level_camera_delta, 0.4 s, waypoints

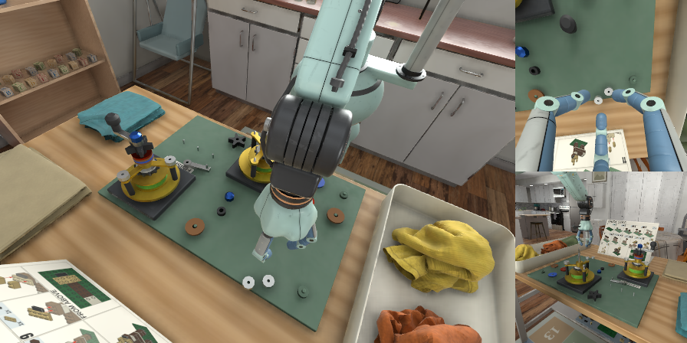R 68 421 207, 0 100 1, 35 1 -94, 39, tips 0 -27 146, 24 13 147, -24 14 147. Base. Camera 553, 6 75 66, 100 -8 0

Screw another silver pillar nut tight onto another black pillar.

R494563465499470500499t500500500i500500499m500500500 B500500500
